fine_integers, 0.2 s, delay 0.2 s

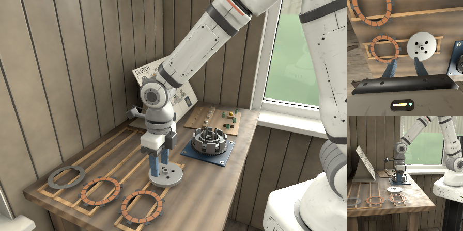R 397 -276 99, -1 -1 -100, -71 -70 1, 49. Base. Camera 540 220 507, -31 -84 -44, -94 34 1
39661,-27610,9866,28875,-12096,-18,4867,0,0,0

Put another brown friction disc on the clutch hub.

46009,-23573,6156,29024,-12017,74,5167,-6,-4,3
